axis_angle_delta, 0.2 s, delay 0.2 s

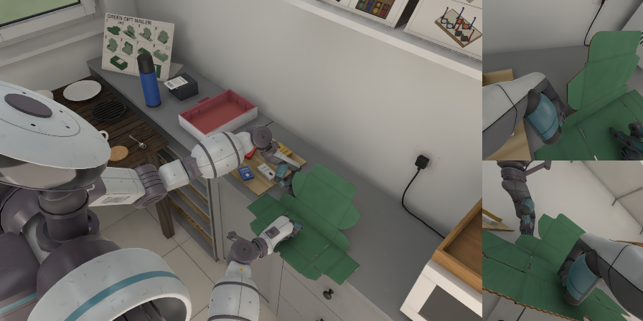R 670 4 814, 69 -8 -72, 72 -10 69, 0, tips 30 54 100, 26 60 154, 8 54 93. L 774 130 835, -39 -55 -74, -92 21 33, 0, tips 29 -54 100, 26 -59 153, 8 -54 93. Base. Camera 6 -515 1958, 46 56 -69, 76 -64 -1

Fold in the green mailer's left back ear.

right position: -0.1 0.0 -2.3; rotation: -0.27 0.96 0.08 1.8; thumb: 0.0 0.1 0.0; index: 0.6 -2.8 -1.4; middle: 0.0 0.0 0.0
left position: 0.2 0.2 -0.2; rotation: 0.71 0.48 0.52 0.9; thumb: 0.0 -0.1 -0.1; index: 0.0 0.0 0.0; middle: 0.1 0.0 0.1
base: 0.0 0.0 0.0
